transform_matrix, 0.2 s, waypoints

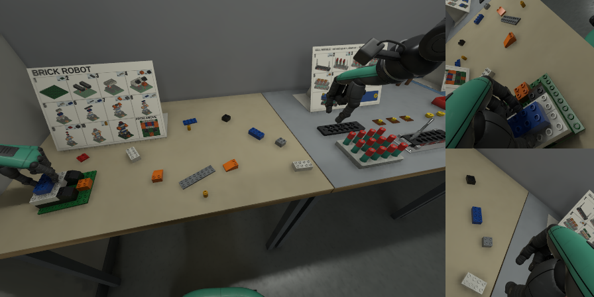R 488 -307 243, 0 -1 -100, 100 10 0, 15, tips 15 25 125, 15 68 125, 6 44 75, -10 40 67, -22 39 60. L 427 508 65, 0 0 -100, -25 97 0, 19, tips 15 -23 124, 16 -71 125, 7 -45 63, -10 -43 56, -22 -42 51. Base. Head -2 40. Camera 124 -3 486, 71 -3 -71, -4 -100 0
right matrix: -0.097 0.995 0.000 0.488 0.995 0.097 -0.006 -0.307 -0.006 -0.001 -1.000 0.243; gripper: 0.015; thumb: 0.015 0.025 0.125; index: 0.015 0.068 0.125; middle: 0.006 0.044 0.075; ring: -0.010 0.040 0.067; little: -0.022 0.039 0.060
left matrix: -0.968 -0.249 0.001 0.427 -0.249 0.968 -0.003 0.508 0.000 -0.003 -1.000 0.065; gripper: 0.019; thumb: 0.015 -0.023 0.124; index: 0.016 -0.071 0.125; middle: 0.007 -0.045 0.063; ring: -0.010 -0.043 0.056; little: -0.022 -0.042 0.051
base: 0.000 0.000 0.000
head: -0.037 0.694

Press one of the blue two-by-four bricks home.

right matrix: -0.097 0.995 0.000 0.488 0.995 0.097 -0.006 -0.307 -0.006 -0.001 -1.000 0.242; gripper: 0.016; thumb: 0.014 0.025 0.125; index: 0.014 0.068 0.125; middle: 0.006 0.043 0.074; little: -0.021 0.039 0.060
left matrix: -0.968 -0.249 0.001 0.427 -0.249 0.968 -0.003 0.508 -0.001 -0.003 -1.000 0.078; gripper: 0.020; thumb: 0.015 -0.022 0.124; middle: 0.007 -0.043 0.070; ring: -0.010 -0.040 0.060; little: -0.022 -0.039 0.055
